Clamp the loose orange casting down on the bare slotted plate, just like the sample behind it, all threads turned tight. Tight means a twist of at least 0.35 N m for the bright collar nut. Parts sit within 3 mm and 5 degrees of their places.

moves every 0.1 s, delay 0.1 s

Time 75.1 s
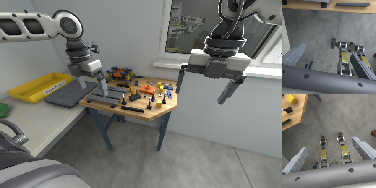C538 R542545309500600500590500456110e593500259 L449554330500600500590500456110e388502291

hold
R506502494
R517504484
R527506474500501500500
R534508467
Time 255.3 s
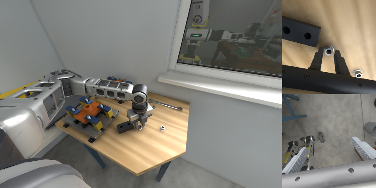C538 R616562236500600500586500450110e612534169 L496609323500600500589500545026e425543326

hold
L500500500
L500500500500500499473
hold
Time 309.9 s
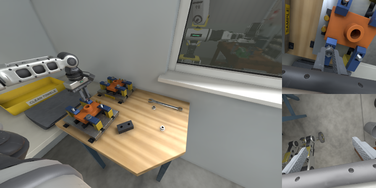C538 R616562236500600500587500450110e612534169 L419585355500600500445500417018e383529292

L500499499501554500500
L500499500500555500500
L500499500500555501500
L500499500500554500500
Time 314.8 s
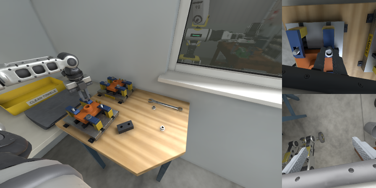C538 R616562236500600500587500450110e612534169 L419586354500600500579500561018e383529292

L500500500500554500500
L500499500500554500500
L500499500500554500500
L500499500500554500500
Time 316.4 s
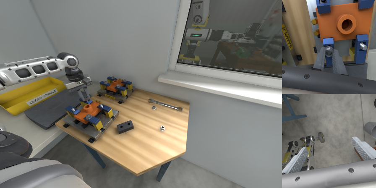C538 R616562236500600500587500450110e612534169 L419586355500600500417500444018e383529292

L500499500500554500500
L500499500500554500500
L500499500500551500500
L500499500500532500500
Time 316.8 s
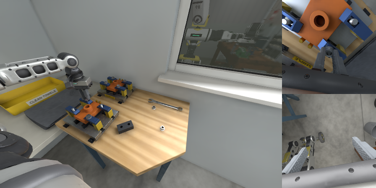C538 R616562236500600500587500450110e612534169 L419586354500600500402500521018e383529292

L500499500500512500500
hold
hold
hold
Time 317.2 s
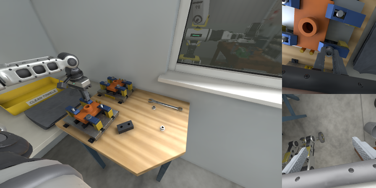C538 R616562236500600500587500450110e612534169 L419586354500600500408500539018e383529292

hold
hold
L500498500
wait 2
L500498500500493500516
L500499500500484500500
L500500499500468500500
L500501500500453500500
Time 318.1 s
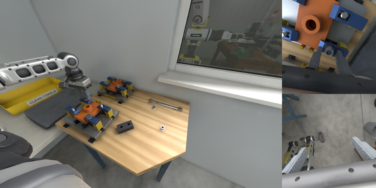C538 R616562236500600500587500450110e612534169 L419585355500600500401500514034e383529292

L500501500500445500500
L500500500500444500500
L500500500500444500500
L500500500500444500500
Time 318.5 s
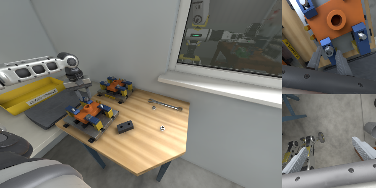C538 R616562236500600500587500450110e612534169 L419585355500600500422500437034e383528292

L500500500500444500500
L500500500499444500500
L500500500499444500500
L500500500500444500500
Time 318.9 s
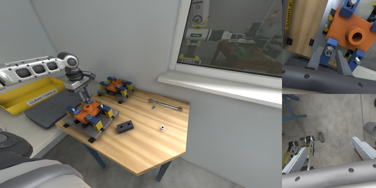C538 R616562236500600500586500450110e612534169 L419585355500600500494500400034e383529292

L500500500500444500500
L500500499500444500500
L500500500500444500500
L500500500500444500500
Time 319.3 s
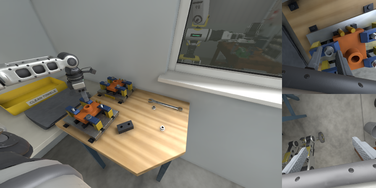C538 R616562236500600500586500450110e612534169 L419585355500600500570500428034e383528292

L500500500500444500500
L500500500500444500500
L500500500500444500500
L500500500500444500500
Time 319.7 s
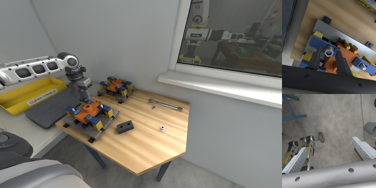C538 R616562236500600500587500450110e612534169 L419585355500600500600500503034e383528292

L500500500500444500500
L500500500500444500500
L500500500500444500500
L500500500500444500500
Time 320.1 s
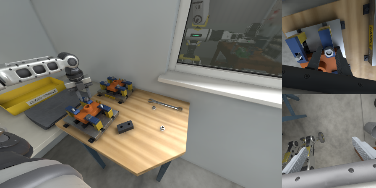C538 R616562236500600500587500450110e612534169 L419585355500600500565500576034e383529292

L500500500500444500500
L500500500500447500500
L500500500500462500500
L500501500500479500466
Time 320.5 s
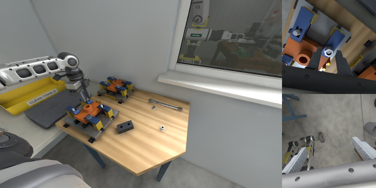C538 R616562236500600500587500450110e612534169 L419585355500600500498500600034e383529292

L500501500500490500500
L500500500500499500500
L500500500500520500500
L500500500500542500500
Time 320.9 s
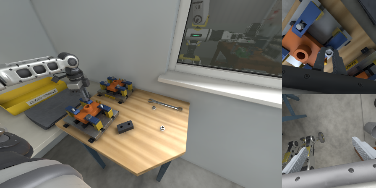C538 R616562236500600500587500450110e612534169 L419586355500600500501500600018e383529292

L500500500500552500500
L500500500500554500500
L500500500500554500500
L500500500500554500500
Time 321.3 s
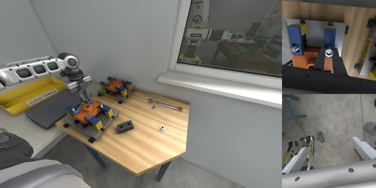C538 R616562236500600500587500450110e612534169 L419586355500600500572500570018e383529292

L500500500500554500500
L500500500500555500500
L500500500500555500500
L500500500500554500500
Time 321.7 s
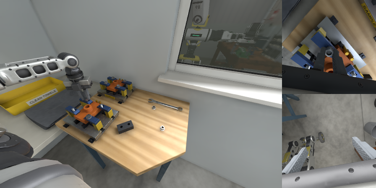C538 R616562236500600500587500450110e612534169 L419586354500600500600500496018e383528292

L500500500500554500500
L500500500500554500500
L500499500500554500500
L500499500500554500500
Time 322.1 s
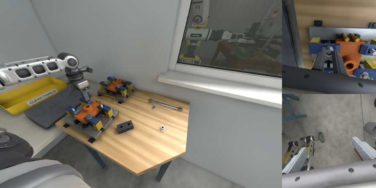C538 R616562236500600500587500450110e612534169 L419586354500600500567500426018e383528292

L500499500500554500500
L500499500500554500500
L500499500500555500500
L500500500500555500500
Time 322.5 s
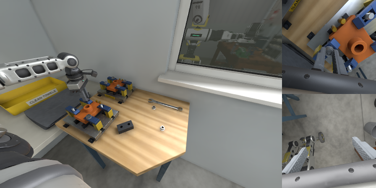C538 R616562236500600500587500450110e612534169 L419586354500600500492500400018e383528292

L500500500500554500500
L500500500500554500500
L500500500500554500500
L500499500500554500500
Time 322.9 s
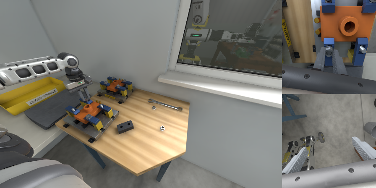C538 R616562236500600500587500450110e612534169 L419586355500600500423500436018e383528292

L500499500500554500500
L500499500500554500500
L500499500500554500500
L500499500500551500500
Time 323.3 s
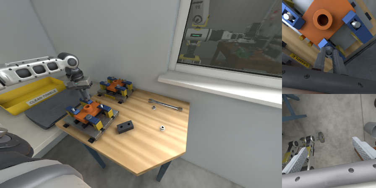C538 R616562236500600500587500450110e612534169 L419586355500600500401500511018e383528292

L500499500500532500500
L500499500500512500500
hold
hold
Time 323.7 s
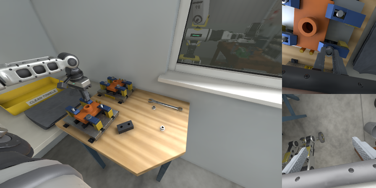C538 R616562236500600500587500450110e612534169 L419586355500600500408500539018e383529292

L500499500500493500516
L500500500500484500500
L500500500500467500500
L500501500500452500500
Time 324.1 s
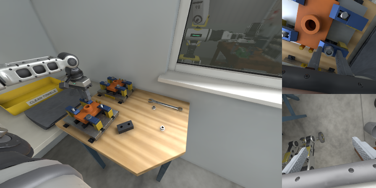C538 R616562236500600500587500450110e612534169 L419586355500600500401500514034e383529292

L500500500500446500500
L500500499500445500500
L500500499500444500500
L500500500500444500500
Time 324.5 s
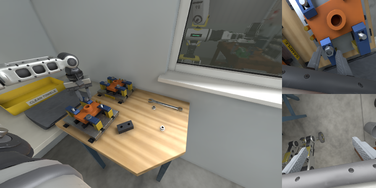C538 R616562236500600500587500450110e612534169 L419586355500600500422500438034e383528292

L500500500500444500500
L500500500500444500500
L500500500500444500500
L500500500500444500500
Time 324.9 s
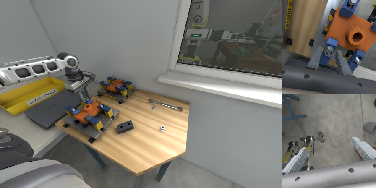C538 R616562236500600500586500450110e612534169 L419586355500600500494500400034e383528292

L500500500499444500500
L500500500500444500500
L500500500500444500500
L500500500500444500500
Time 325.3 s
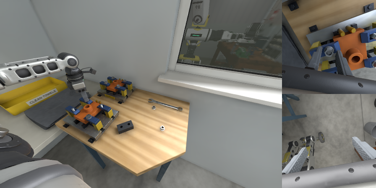C538 R616562236500600500586500450110e612534169 L419586355500600500570500428034e383528292

L500500500500444500500
L500500500500444500500
L500500500500444500500
L500500500500444500500
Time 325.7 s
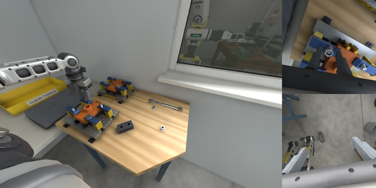C538 R616562236500600500587500450110e612534169 L419586355500600500600500503034e383528292

L500500500500444500500
L500500500500444500500
L500500500500444500500
L500500500500444500500
